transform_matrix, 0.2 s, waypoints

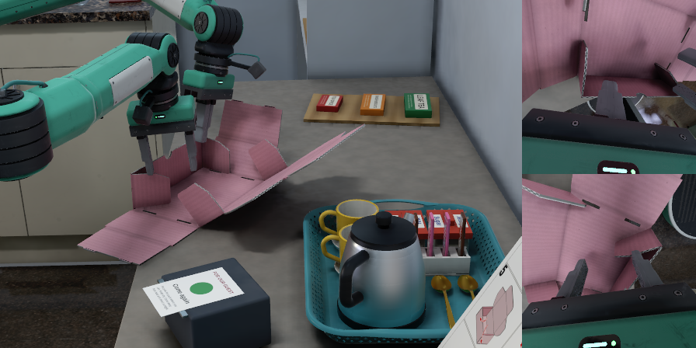R 588 -56 882, 8 11 -99, -100 -1 -8, 66. L 629 70 887, -20 -22 -95, -46 -84 29, 0. Base. Camera 773 -1410 1460, -2 91 -41, 100 1 -3
right matrix: 0.015 -0.997 0.075 0.588 -0.994 -0.007 0.107 -0.056 -0.106 -0.077 -0.991 0.882; gripper: 0.066
left matrix: 0.863 -0.464 -0.202 0.629 -0.501 -0.838 -0.218 0.070 -0.068 0.289 -0.955 0.887; gripper: 0.000
base: 0.000 0.000 0.000

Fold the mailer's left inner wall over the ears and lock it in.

right matrix: 0.014 -0.995 0.103 0.590 -0.994 -0.003 0.106 -0.056 -0.105 -0.104 -0.989 0.869; gripper: 0.065
left matrix: 0.851 -0.467 -0.241 0.630 -0.515 -0.833 -0.202 0.066 -0.107 0.296 -0.949 0.852
